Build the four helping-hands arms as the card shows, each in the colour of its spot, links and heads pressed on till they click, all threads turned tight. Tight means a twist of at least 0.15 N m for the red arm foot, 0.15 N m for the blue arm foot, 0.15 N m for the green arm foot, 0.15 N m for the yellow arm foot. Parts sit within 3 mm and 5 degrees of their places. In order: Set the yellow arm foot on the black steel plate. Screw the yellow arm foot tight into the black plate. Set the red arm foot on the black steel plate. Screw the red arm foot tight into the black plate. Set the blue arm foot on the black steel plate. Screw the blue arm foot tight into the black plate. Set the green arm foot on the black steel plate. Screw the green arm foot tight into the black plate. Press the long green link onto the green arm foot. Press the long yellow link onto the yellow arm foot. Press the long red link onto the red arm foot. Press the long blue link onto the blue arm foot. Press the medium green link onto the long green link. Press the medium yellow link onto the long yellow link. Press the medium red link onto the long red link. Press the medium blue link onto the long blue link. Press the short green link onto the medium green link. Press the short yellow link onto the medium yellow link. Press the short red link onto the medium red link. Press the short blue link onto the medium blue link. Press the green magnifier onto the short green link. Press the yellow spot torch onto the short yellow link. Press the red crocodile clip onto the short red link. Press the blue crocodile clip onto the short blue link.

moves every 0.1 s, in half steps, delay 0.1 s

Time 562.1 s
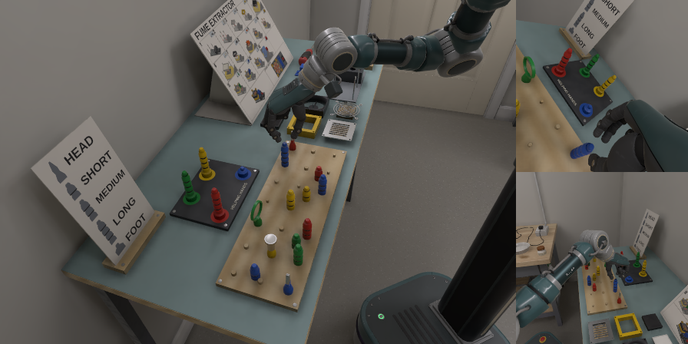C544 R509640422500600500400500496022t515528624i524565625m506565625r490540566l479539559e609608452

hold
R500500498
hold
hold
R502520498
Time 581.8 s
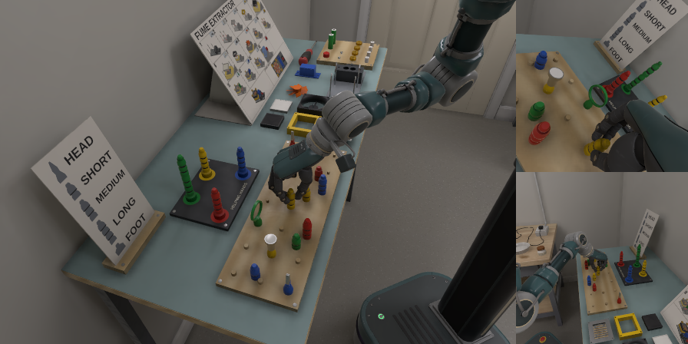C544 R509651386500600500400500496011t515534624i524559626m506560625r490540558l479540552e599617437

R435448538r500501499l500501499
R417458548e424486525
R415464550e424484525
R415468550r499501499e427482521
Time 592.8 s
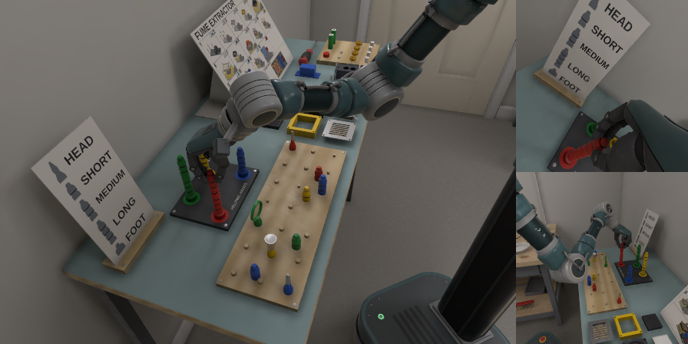C544 R469635382500600500406500535009t514535623i524559625m506558625r490543556l478541551e557612421

R504528499
R504538499
R504538499t505530486
R504532499
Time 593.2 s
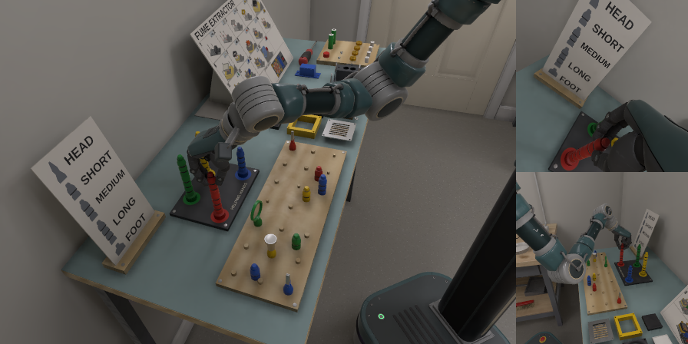C544 R469635382498600499406498535009t513534624i523558625m505558625r490543556l478541551e558613421

R504512499
R504492499
R504490499
R504490499
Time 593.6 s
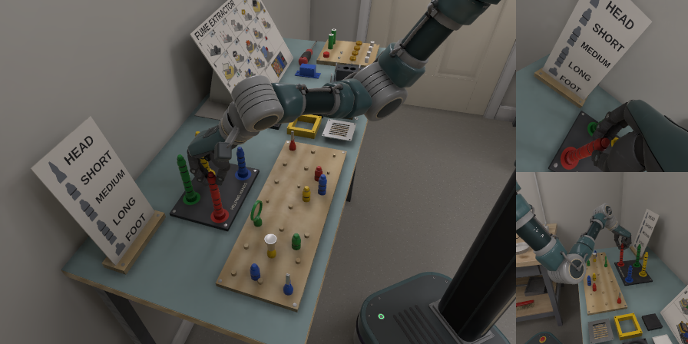C544 R469635382500600500406500535009t513534623i523559625m505558625r490543556l478541551e557613420

hold
hold
R504496499t504523491i498488496m500488494
R502500498t501508498i499496499m500496498
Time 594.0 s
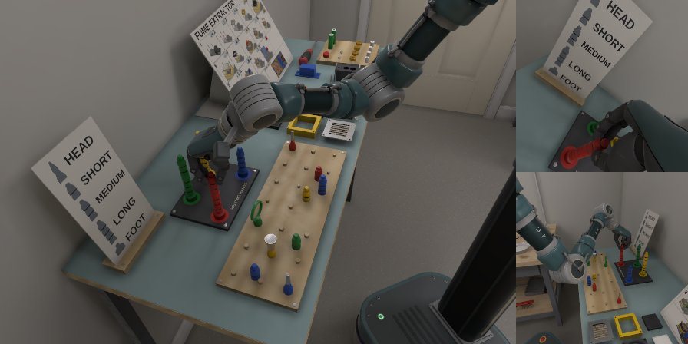C544 R470635382500600500406500535009t514534623i523559625m505558625r490543556l478541551e558613421

Rt500499500i500501500m500501500
R502496498t500499500m500501500
R504468499t500499500i500502500m500502500
R508436499t500498500i500502500m500502500
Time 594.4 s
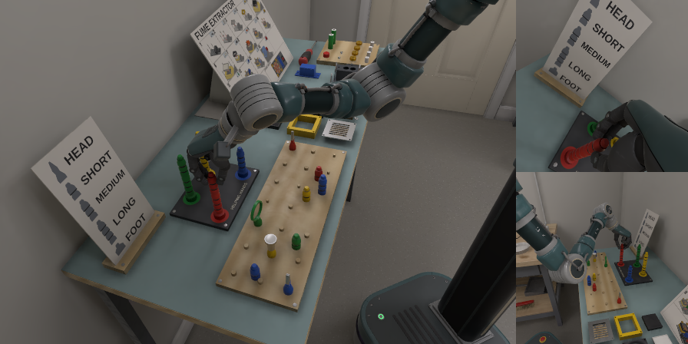C544 R470633382500600500406500535014t513532624i524562626m506561626r490543556l478541551e557612420

R531424506t500496500i500504500m500505500r500499501l500499501
R561442512t501496500i500503500m500505500r500498504l500499504e511500522
R590482520l500499503e546514538
R604518523r500499507l501499506e575522546
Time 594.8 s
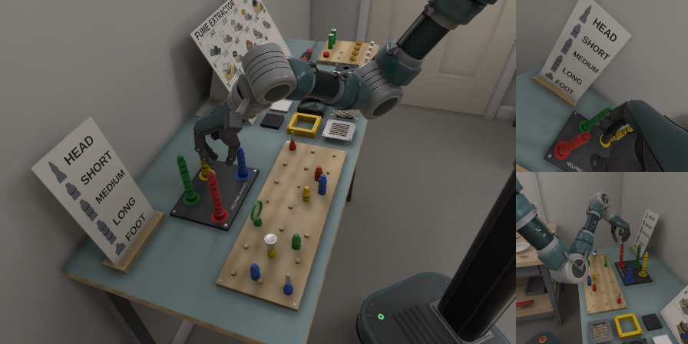C544 R480622384499600500406500535022t514528624i524565625m506565626r490541559l478540554e559613424

R612542524m501500500e595524548
R610544524t501500501r500500504l501499504e601516549
R610544522r500500502e605508550
R610542522
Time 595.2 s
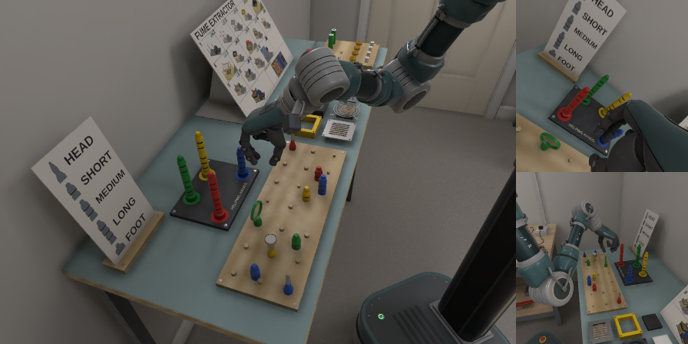C544 R502630390499600500406500535022t515528625i524565625m506566626r490541565l479539559e580617434

R610544522r500500501
R608542522
R598538521e599474549
R583532517e581470545
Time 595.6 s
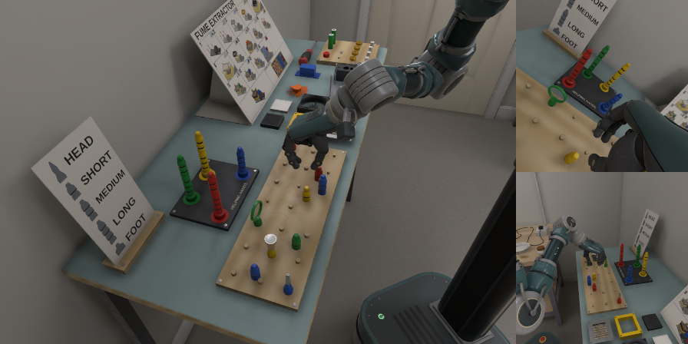C544 R523639395500600500407500536022t515528625i524565625m507566626r490541566l479539559e602614444

R549520510e547478528
R520508503e519490510
Re500500502
hold
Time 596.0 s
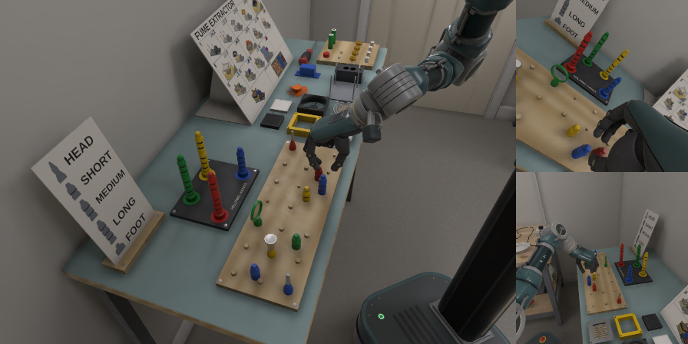C544 R529641396500600500407500536022t515528625i524565625m507565626r490541566l479539559e609611447

R500502498
R498518498
R498538498
R498550498
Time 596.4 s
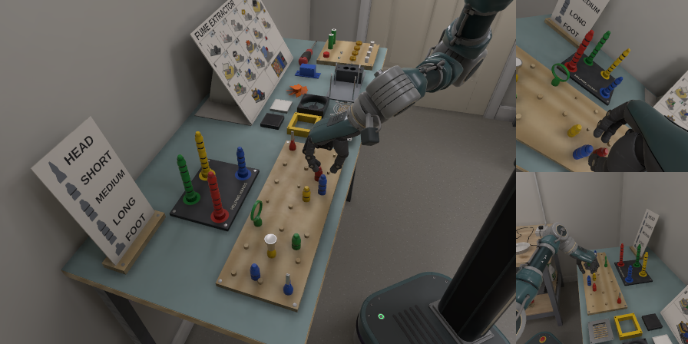C544 R529645396500600500407500536022t515528625i524565625m507565626r490541566l479539559e609611447

R500550500500498500500
R502542500
R502532500
R502518498
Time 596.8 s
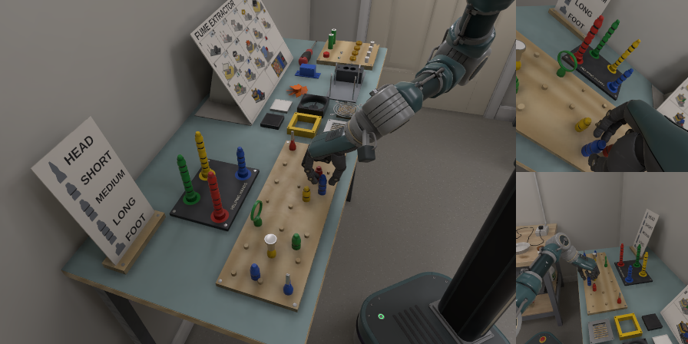C544 R529654396500600500406500535022t515528625i524565625m507565626r490541566l479539559e611610447

hold
hold
R500498498t500504500i500497500m500496500
Rt500506500i500495500m500494500
Rt500506500i500495500m500494500
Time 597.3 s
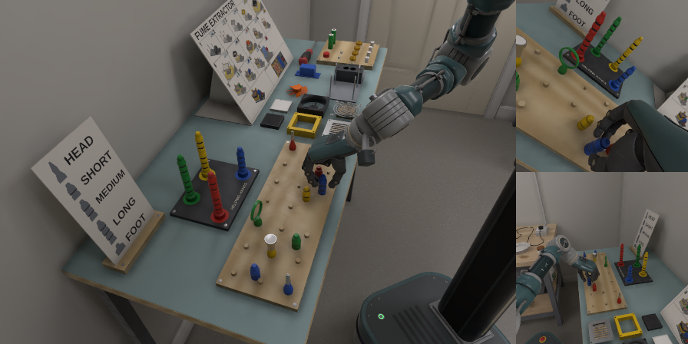C544 R529654396500600500406500535018t515530625i524563626m507563626r490541566l479539559e611610447

Rt500506500i500494500m500494500
Rt500501499i500494500m500499499
Rt500508497i499497498m499495497
Rt501516494i499495497m499493496r500500497l500500498
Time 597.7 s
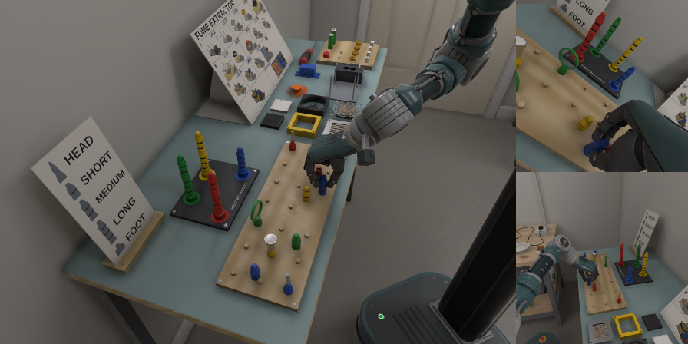C544 R529654396500600500406500535013t515531625i524558626m507560626r490541566l479539559e611610447

Rt502517495l501500497
Rr500500497
Rt502514496i499494498m500493497r500500497l501501497
Rt501513496
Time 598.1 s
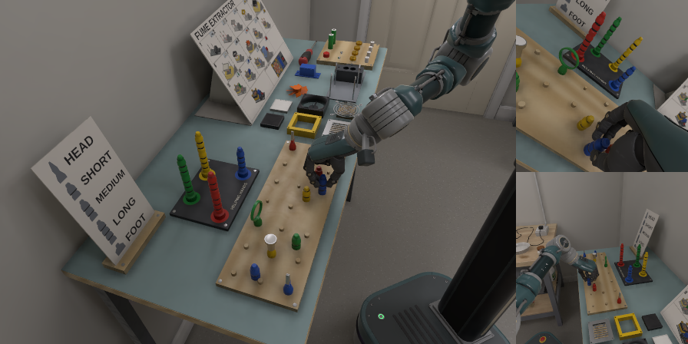C544 R529654396500600500406500535011t515534624i524560625m506560625r490540563l479539556e611610447

Rr500500497l500500498
Rr500500497l500500498
hold
hold
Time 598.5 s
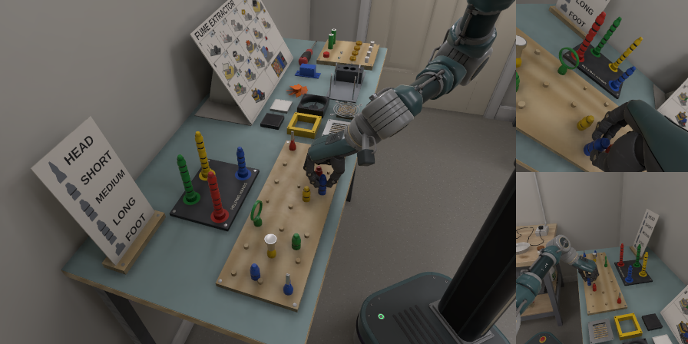C544 R529654396500600500406500535011t515534624i524559625m506560625r490540558l479540553e611610447

R500500498r500501498l500501498
R498500498
hold
Rr499501499l500501499
hold
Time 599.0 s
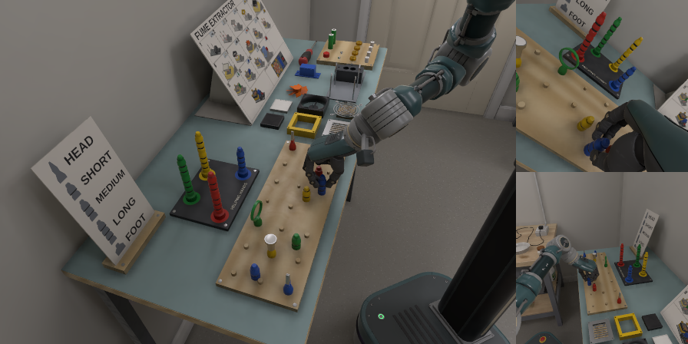C544 R529654396500600500406500535011t515534624i524559625m506560625r490542556l478541551e611611447

hold
R494470501
R481444506
R451436518t501514496i498493498m500492497r500501499e447504507
R426446527t501513496m500493497e428504509
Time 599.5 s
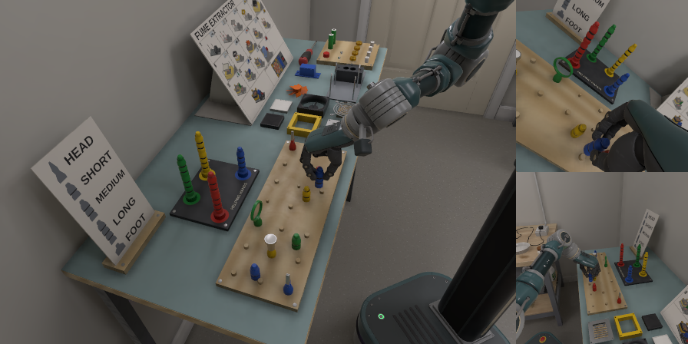C544 R524646398500600500406500535011t515534624i524559625m506560625r490542556l478542551e606611448

R409452535e418502508
R405458536e419498506
R405462536502502500500e419494506
R407462537
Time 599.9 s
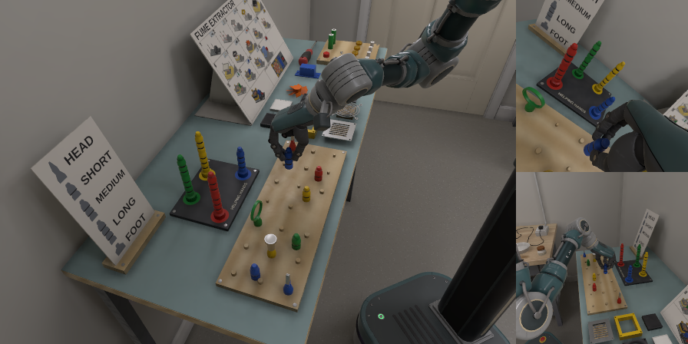C544 R505638405500600500406500535011t515534624i524559625m507560626r490543556l478542551e590611449

R407460537
R409464535
R419476532
R436492526
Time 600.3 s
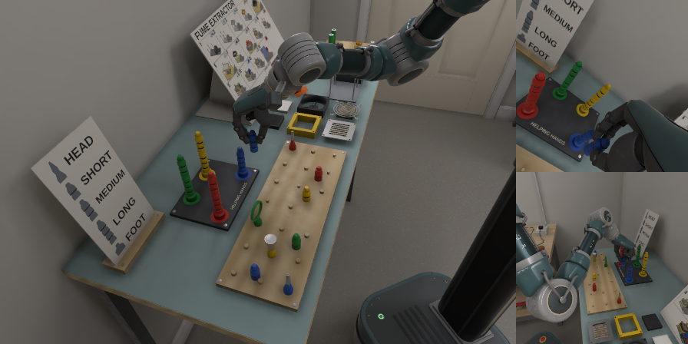C544 R486631412501600500406500535011t515534624i524559625m507560626r490543556l478542551e575609449

R466500516t501516495m499492497
R489500505t501514496m499493497
hold
hold
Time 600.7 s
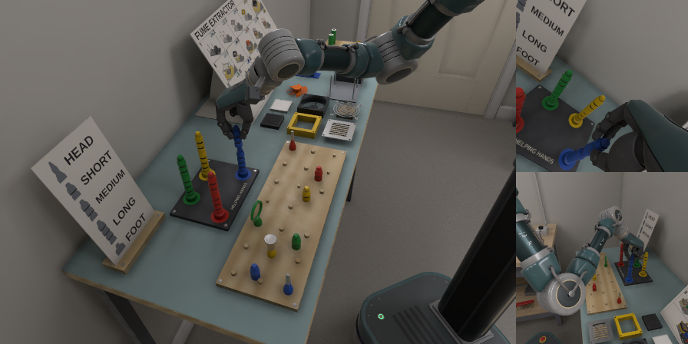C544 R481631415500600500406500535011t515534625i524559625m506560626r490543556l478542551e572608448

hold
hold
hold
R504498499
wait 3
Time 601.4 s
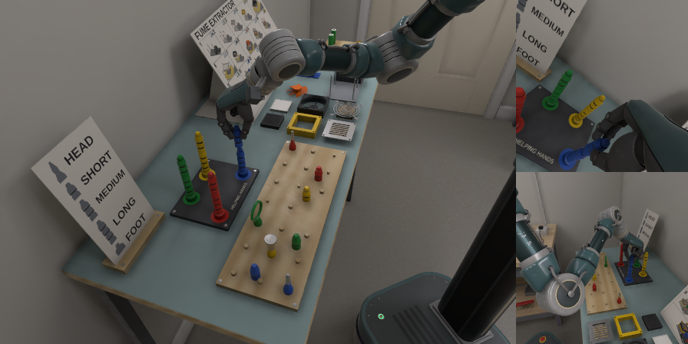C544 R481631414500600500406500535011t515534625i524559625m506560626r490543556l478542551e572608448

R504504499t502519493i498490497m500490496
R506510499t502523491i498489496m500488495
R506516499i498488496
R504518499t502523491i498488495
R502520498
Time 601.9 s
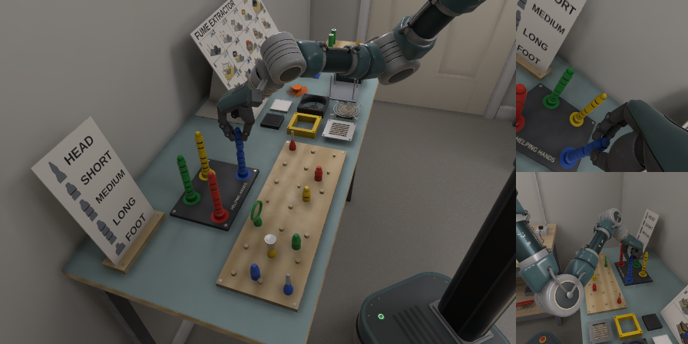C544 R482634414500600500406500535010t515535624i524559625m506560626r490543556l478542551e574609448

R502522498
R504526499
R504536499t503526489i497488495m499486494
R504536499t504529487i497487495m499485493
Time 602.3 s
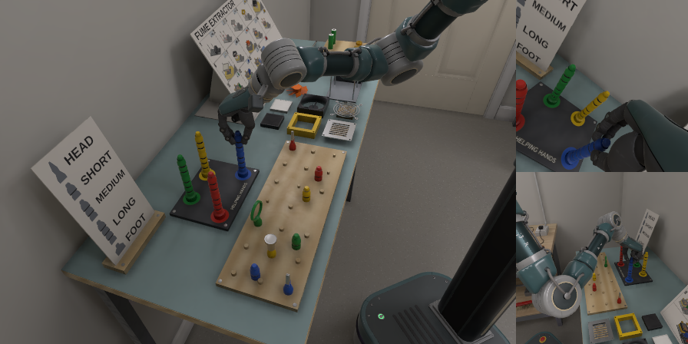C544 R482636415498600500407498535009t514534624i524558625m506560625r490543556l478542551e574609448

R506530499t505532485i497486494m499484492
R504510499
R504490499
R504488497m499483492
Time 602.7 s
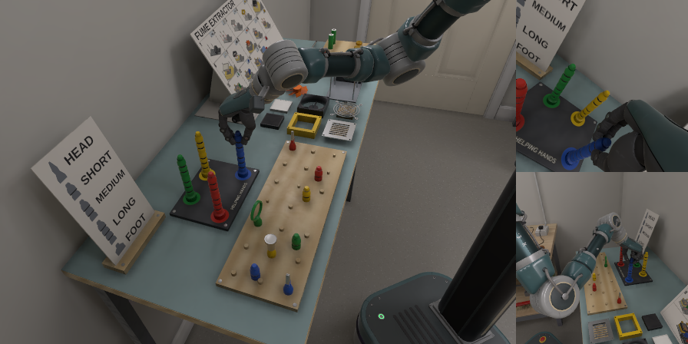C544 R482636415499600500406499535009t514535624i523559625m506560625r490543556l478542551e574609448

R504488497
Re495494507
hold
hold
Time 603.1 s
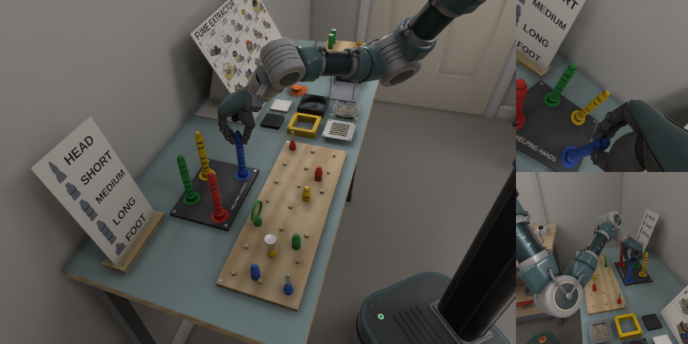C544 R482635415500600501407500536010t515535624i523559625m507561626r490543556l478542551e574609449

R502494498t503524490i498488496m499486494
R502500498t501508498i500496499m500495499
Rt500499500i500501500m500501500
R504494499t500499500i500501500m500501500
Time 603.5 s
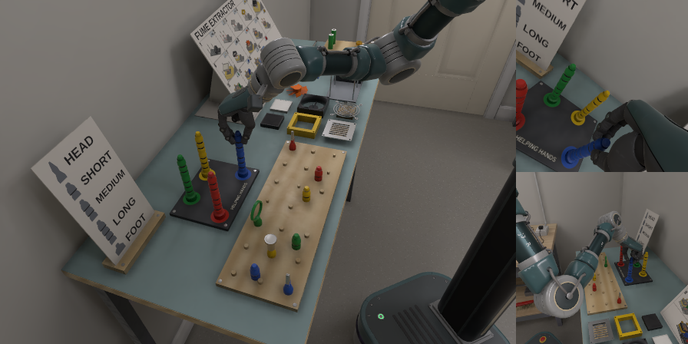C544 R482635414500600501406499535011t515534624i524560625m507561626r490543556l478542551e574609449

R502470498t500498500i499502500m500502500
R502438496t500498500i499502500m500502500
R508412487t500495500i500504499m500503499r500499501l500499501
R518414472i500503500r500497503
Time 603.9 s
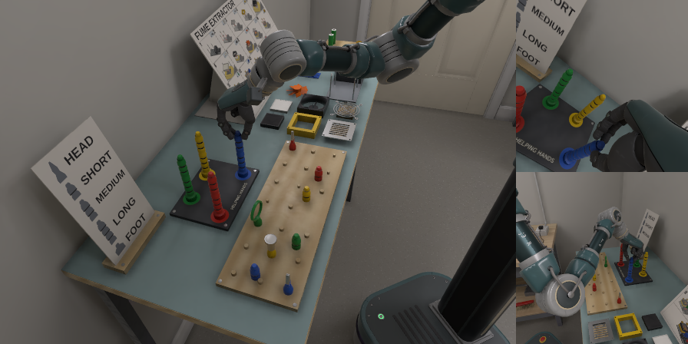C544 R482627414500600500406500535016t514532624i523563625m507564626r490543556l478542551e570607449

R531454445500502500500i501502500m500501499r500498506l500499504
R544502421500504500500
R550532408500506500500r500500503l501499506e510526455
R552540408500506500500r500501504l501500503
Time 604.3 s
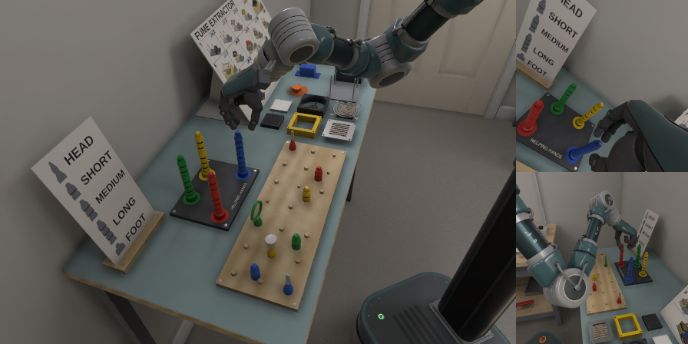C544 R488621402500600500407500537022t514528624i524565625m507566625r490540561l478540555e568610441

R550544410l500500503
R550544410498504498500r500500502l500500502
R550544408500504498500r500500502
R552542408500506500500e517522442
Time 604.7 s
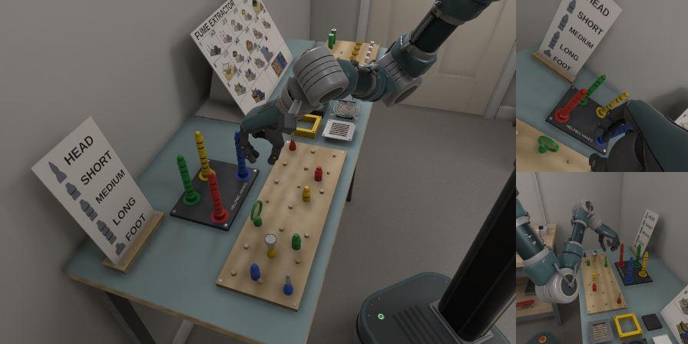C544 R498629384500600500409500540022t514528624i524565625m507566625r490541565l478540559e572616430

R550542408r500500501l501499501
R550542412500504500500
R545538419500504500500
R539530432500504500500
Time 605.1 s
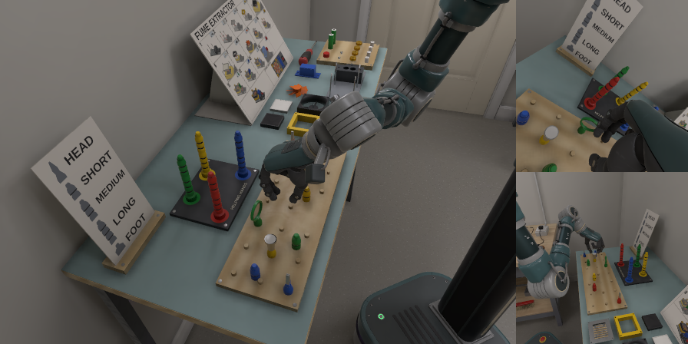C544 R508638366500600501410500543022t514528624i524565625m507566625r490541566l479539560e576620418

R523518461
R510506485
hold
hold
